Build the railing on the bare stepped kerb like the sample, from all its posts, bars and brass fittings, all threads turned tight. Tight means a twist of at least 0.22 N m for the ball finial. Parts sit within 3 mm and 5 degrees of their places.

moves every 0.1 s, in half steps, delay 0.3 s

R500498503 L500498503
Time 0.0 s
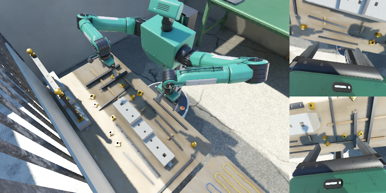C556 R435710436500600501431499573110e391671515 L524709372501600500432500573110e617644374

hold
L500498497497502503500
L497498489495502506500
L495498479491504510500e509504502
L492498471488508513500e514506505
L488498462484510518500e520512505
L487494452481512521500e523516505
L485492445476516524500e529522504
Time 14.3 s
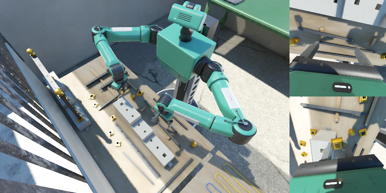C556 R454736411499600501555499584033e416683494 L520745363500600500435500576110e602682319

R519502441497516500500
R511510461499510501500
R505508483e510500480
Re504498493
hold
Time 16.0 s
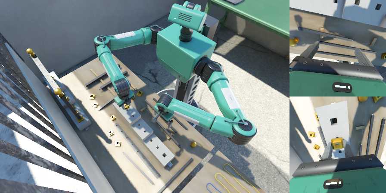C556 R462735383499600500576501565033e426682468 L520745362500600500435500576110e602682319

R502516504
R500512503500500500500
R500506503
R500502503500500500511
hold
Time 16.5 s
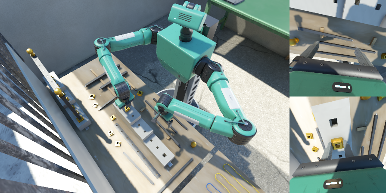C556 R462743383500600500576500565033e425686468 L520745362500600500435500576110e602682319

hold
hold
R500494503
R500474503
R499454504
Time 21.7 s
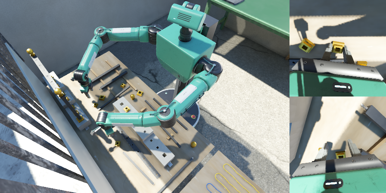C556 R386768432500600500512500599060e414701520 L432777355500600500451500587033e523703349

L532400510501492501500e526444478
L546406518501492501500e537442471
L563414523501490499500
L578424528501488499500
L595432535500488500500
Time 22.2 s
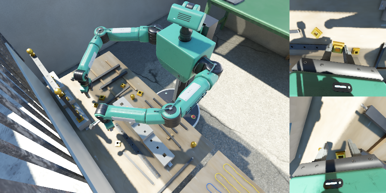C556 R386768432500600500512500599060e414701520 L436756357499600499446500584033e528692344

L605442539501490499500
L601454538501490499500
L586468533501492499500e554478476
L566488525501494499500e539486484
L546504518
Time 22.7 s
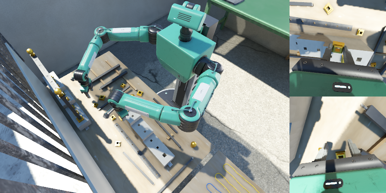C556 R386768432500600500512500599060e414701520 L460737366499600499438500579033e545678333

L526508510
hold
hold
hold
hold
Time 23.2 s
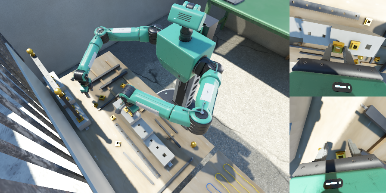C556 R386768432500600500512500599060e414701520 L473736371500600500435500576033e556675329

hold
R517482499500502500500 L503514500
R534468496 L504532501
R555472493501502501500 L504532501
R572486490500504500500 L503522500
R572500490 L503516500
R563512493500502500500e500500494 L503514500
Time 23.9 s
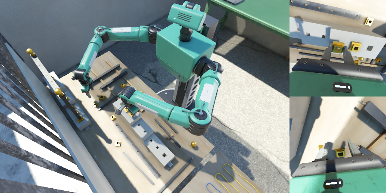C556 R391764432500600500514500599060e414699521 L473740371500600500436500576033e555678328

R545520495
R525524496 L503500500500498500511
R513516498
L501498501
hold
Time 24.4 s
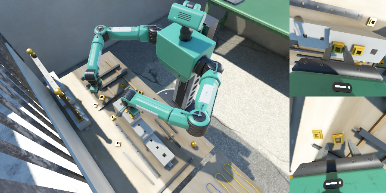C556 R406766429500600500516500599060e414699521 L473744371500600500435500576033e555679328

L501496501
L503484500
R501498501 L503470500
L503468500
L503474500
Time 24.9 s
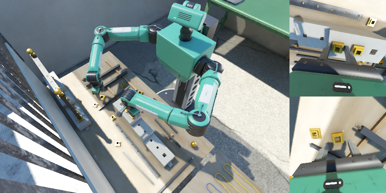C556 R407769429500600500516500599060e414700520 L473744371500600500435500576044e555679328

L503486500
L503494500
hold
hold
R503518500500502500500 L487490485500494500500
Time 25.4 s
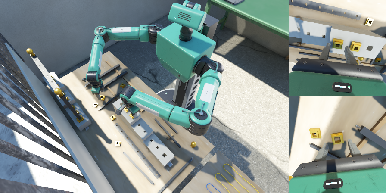C556 R407769429500600500516500599060e414700521 L473738371500600500435500576044e555676328

R501540501500504500500 L469486466500484500500
R501546501 L451506447500472500500
R501538501 L437532432500462500508
R501520501 L436550422499454501500e461530516
R503506500500500500460 L437558418499448501500e458534519
R503496500500500500460 L444566419499446501500e454540520
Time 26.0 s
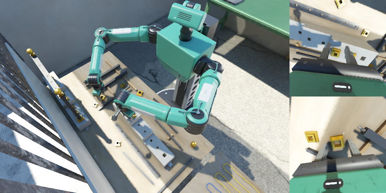C556 R407777429500600500517500598060e414704520 L462740360501600500421500562044e550678330

R503496500500500500460e500494492 L454572423499450501500
R501496501500500500490 L469576439499458501500
R503496500500500500490 L481576461499466501500
R503498500500500500490 L492566482499476501500
R503492500 L500548492499486501500
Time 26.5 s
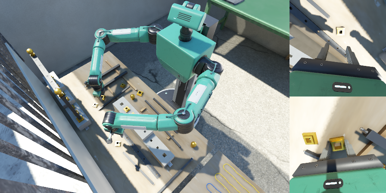C556 R407778429500600500517500598041e414704519 L448758339501600501402501520052e540688335

R503470500 L503524497499494501500
R507446498500502500500
R522434488500512500500
R538428473500522500500
R556422456501536501500
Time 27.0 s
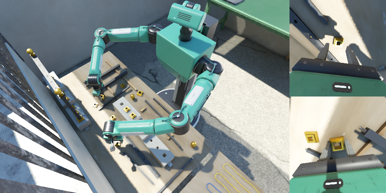C556 R407773429500600500518500598041e414702520 L446769337501600500400501507052e538694336

R570418447500546500500
R578416444500552500500e502462439
R582418443500552500500e505458429
R582422440500548500500e509460425
R582424440500544500500e514460423
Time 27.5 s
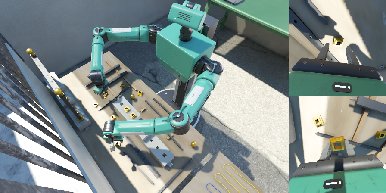C556 R420754419500600500547500588041e414696513 L446769337500600500400500508052e538694336

R580432443500528500500
R578440444499512499500
R569462452
R558482461
R537506474
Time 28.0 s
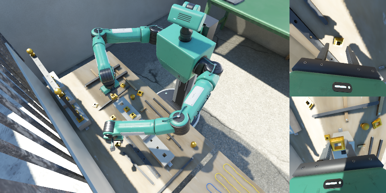C556 R442735403500600501575500566041e417684493 L446769337500600500400500508052e538695336

R521524486
R511520497
R504506501
hold
L501498501
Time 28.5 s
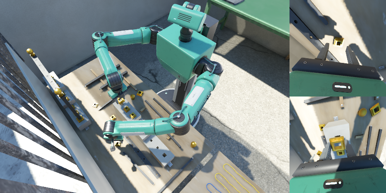C556 R453735394500600500576499565041e420683481 L446769336500600500400500508052e538695336

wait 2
R500498503
R499498504 L502498504
hold
L500498503
hold
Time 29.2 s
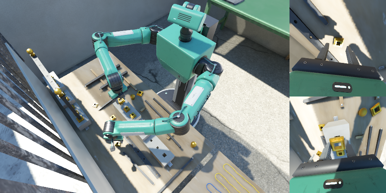C556 R453735394500600500576500565041e420683481 L446769336500600500400500508052e538695336

hold
R503514503 L500520500
R503530506 L497542500
R502530504 L499546501
R501522501 L500536503
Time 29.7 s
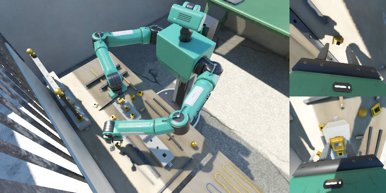C556 R452735395500600500576500565041e420683481 L446770337500600500400500508052e537695336

R503516503 L501518501
R503512503 L503504500500500503460
R501506501 L504498501500500503460
L504498501500500500463
L501498501
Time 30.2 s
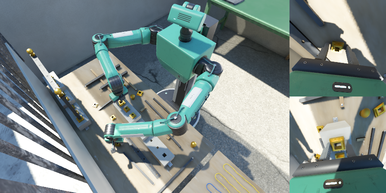C556 R452743395500600500576500565041e419687481 L445779337500600500400500508037e536701337

R501498501500500500511
hold
hold
hold
R503494503 L501494501
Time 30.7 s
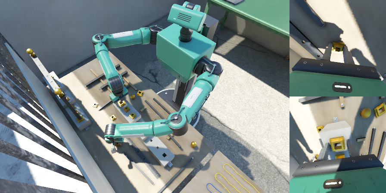C556 R452743395500600500576500565052e419688481 L445779337500600500400500508033e536701337

R503474503 L501472501
R497456503 L504448498500498500500
R479460508499494501500 L516432488500490500500
R455480516500486500500e493492526 L530430479500480500500
R426504525501476501500 L546434480500474500500
R407524531501468501500 L559442495500470500500
